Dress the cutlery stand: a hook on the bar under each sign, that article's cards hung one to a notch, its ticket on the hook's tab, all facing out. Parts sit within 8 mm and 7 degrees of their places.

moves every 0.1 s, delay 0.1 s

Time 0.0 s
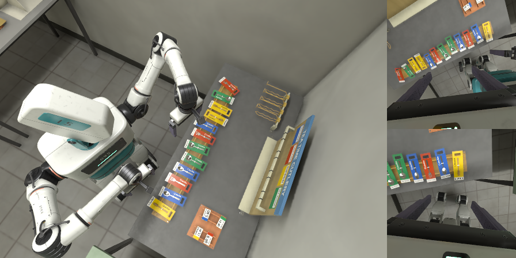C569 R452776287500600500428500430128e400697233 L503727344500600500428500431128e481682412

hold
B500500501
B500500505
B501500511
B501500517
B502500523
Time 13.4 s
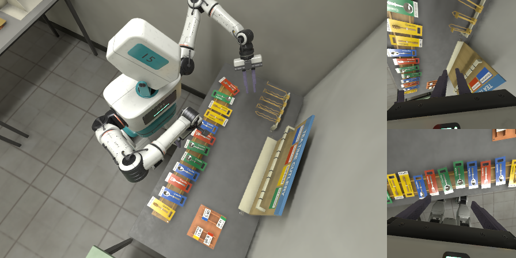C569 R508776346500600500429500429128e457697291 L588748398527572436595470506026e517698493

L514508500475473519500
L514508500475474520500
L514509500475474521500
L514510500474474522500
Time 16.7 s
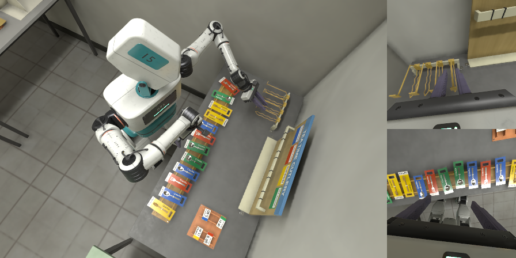C569 R508776346500600502427502431128e457697291 L623793399573557462453500412026e543743492

R506498497533539508460 L518517489
R508497497532539509460e466533466 L519517490
R509496496531538511466 L516516492
R511495494531537512500 L513513493
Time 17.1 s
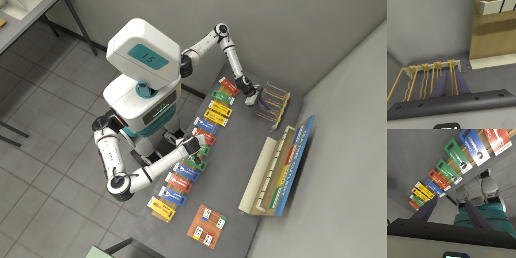C569 R511775345504587549401511488088e445711276 L631801395573557462453500412026e550741487

R512495492530536514500 L508507495
R513495490530535515500 L504503498500500501474
R514494489530534515500e467527489
R514495487529532516500e468524492
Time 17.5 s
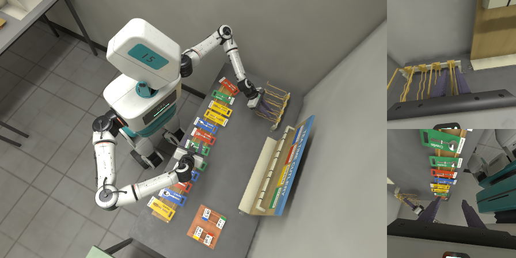C569 R516773341524559577411483541067e430726267 L634804393572558462453500412025e555739483

R515495485529531516500e471522495 L500500500
R515496484529530517500
R515497482528528517500
R515498481527527517500 L500500500
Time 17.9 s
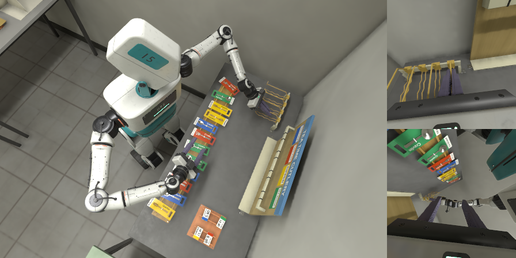C569 R522771334551533580446441559067e417736265 L634804393572558462453500412004e555739483

R514499480527526518500 L500497500
R514500479527525518500 L500493500
R513500477526524517500 L499486499
R512501477526523517500 L498480498
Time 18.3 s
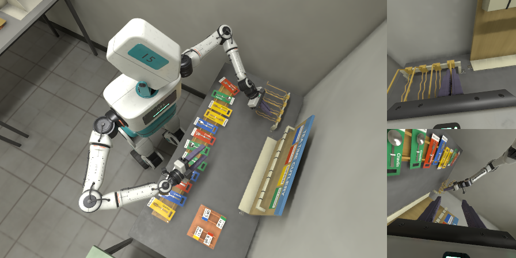C569 R529771325573519566487409540067e408742265 L634802393572558462453500412004e554739483

R511503477525523517500 L496472494
R510504477524522517500 L493467489
R508505477523521516500 L487466480
R507506476522521515500 L483468470
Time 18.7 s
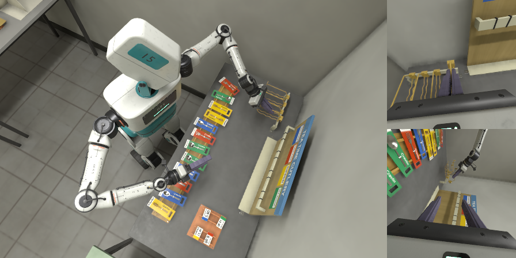C569 R533772315588518545519402502067e403743266 L631789390572558462453500412004e553739484

R505507476522520515500 L480474462500499500500
R504507476521520515500 L479480457
R502507476520520515500 L478483454500500500500e527482461
R499508476519520515500 L477484453
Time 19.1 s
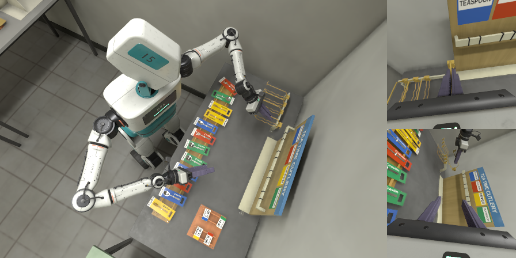C569 R535775304594527523534414461067e402741266 L622779372572558463454500411004e562735474

R496509476518519515500 L477483453
R494509476517519514500 L477485453
R491510476516519514500 L477485453
R489510476516519514500 L477484453e511479447
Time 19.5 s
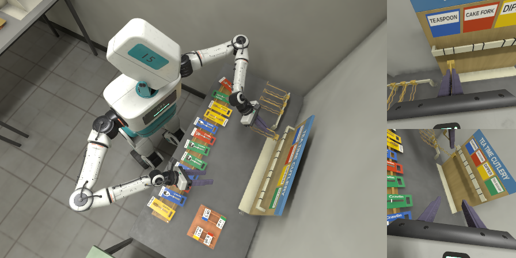C569 R533779293590543505534437430067e402735266 L611772352572558463454500411004e572727454

R486510476515519514500 L477484453500500501500
R483511477514519514500 L478484453
R481512477514518515500 L477484453
R479513477513518515500 L477484454e494485448
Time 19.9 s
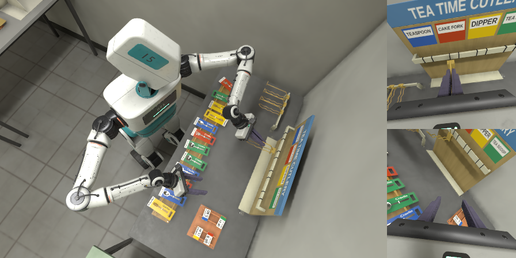C569 R526784283579561493521462410067e402730266 L601765331572559463454500411004e575719430

R476515478512518515500 L477485454e490485449
R474516479512518516500 L477484453e487488451
R472517480511518517500 L477484453e483491451
R471518481511517517500 L477484453500500500500e480492452
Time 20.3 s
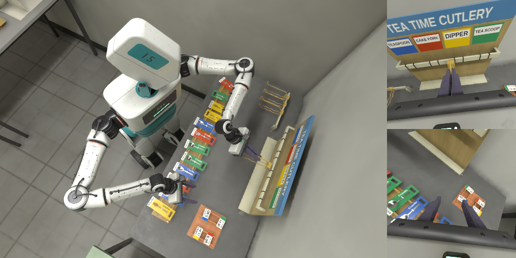C569 R515790273560579487500484401067e401727267 L590758311572559463454500411004e571713408

R468520482511516518500 L478485453e477494454
R466520482510516518500 L479487453e475498456
R465521484509516519500 L482491457e475501461
R464522485509515520500 L485495463e476501467
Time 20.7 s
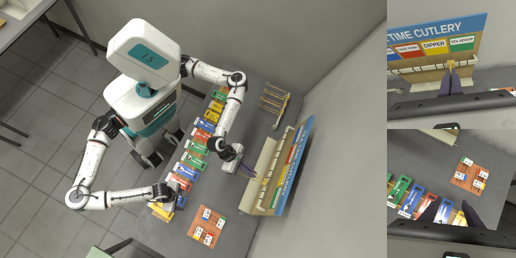C569 R500799266533594490478497403067e403725267 L581752290572560464455500411004e560710387

R462522486509515521500 L491499473
R461521486509515521500 L495501483
R461520488509515520500 L498500493
R462519489508514519500
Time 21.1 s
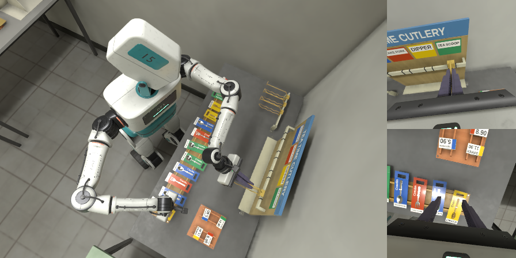C569 R483808260502600500456501410067e408726266 L577752280572560464455500411004e552711376

R477511493505509512500
R493503498
hold
hold
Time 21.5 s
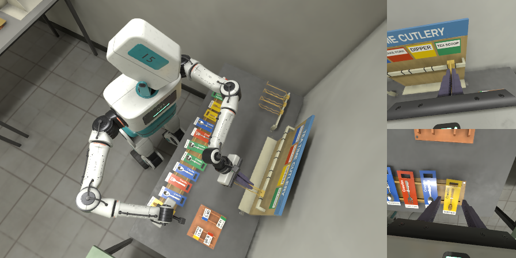C569 R475812258488599508446500416067e411728266 L577752280572560463454500411004e552711376

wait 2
R500500500
L503502499
L508505497500499501500
L510506497
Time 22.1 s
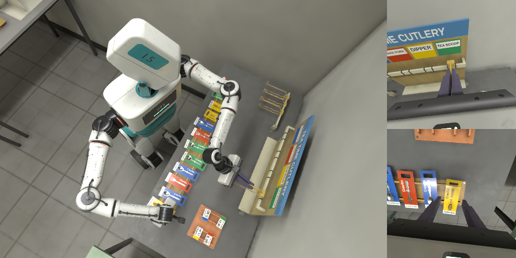C569 R475812258488599507447500415067e411728266 L578752280572560464455500411004e552712376

L508504497
L505501497
L503500497
L503501496
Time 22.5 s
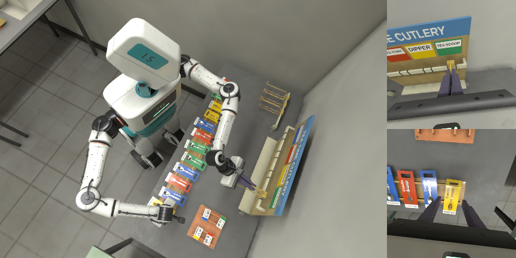C569 R475812258488599507447500415067e411728266 L580753279571561465455500410004e552713375

L502501496
L503502497
L504504499
L505507501
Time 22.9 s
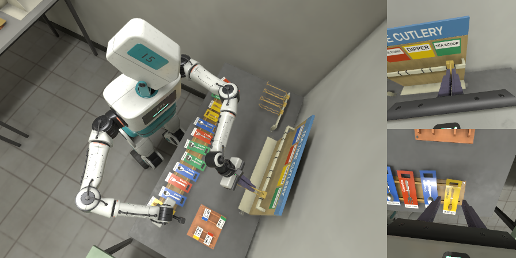C569 R475812258488599507447500415067e411728266 L579754278571561464455500410004e551714374

L505510501
L505514502
L506517502
L507518503
